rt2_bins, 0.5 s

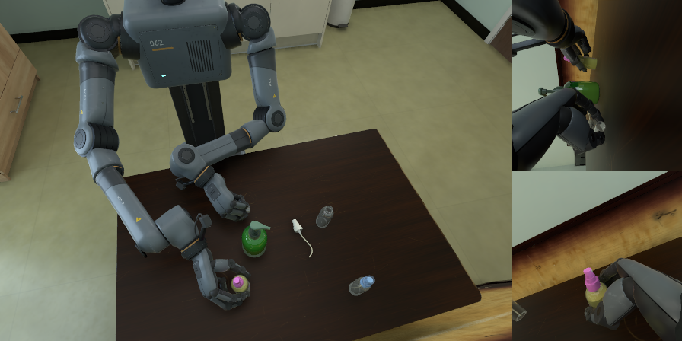R 770 56 45, 28 82 -50, 94 -33 0, 26, tips 17 22 123, 25 62 124, 6 68 124, -14 42 57. L 557 98 17, 6 73 -68, -98 -8 -17, 3, tips 14 -32 123, 25 -60 124, 6 -44 71, -13 -40 63. Camera 900 50 766, -52 12 -84, 21 98 1

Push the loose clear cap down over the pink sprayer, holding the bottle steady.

0 128 128 128 128 128 128 223 127 128 128 128 128 128 128 128 128 128 128 128 128 128 190 90 134 124 255 128 135 130 128 122 131 128 128 124 128 128 126
